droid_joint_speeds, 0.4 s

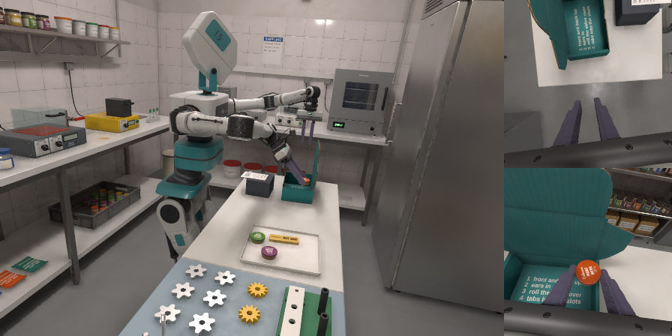R joints 98 32 -105 115 -132 77 94, 553 -108 102, 67 -3 -74, -4 -100 0, 50. L joints 96 34 -76 73 -86 104 -48, 549 206 194, 0 -9 -100, -100 -2 0, 27. Torso joints 384. Base. Camera 534 -1377 566, -15 93 -33, 98 19 7

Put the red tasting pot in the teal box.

[-0.41, -0.32, -0.16, -0.38, -0.42, -0.19, 0.13, 0.62, -0.06, 0.01, 0.04, 0.03, -0.04, 0.00, 0.01, 0.79, 0.017, 0.000, 0.000, 0.000]
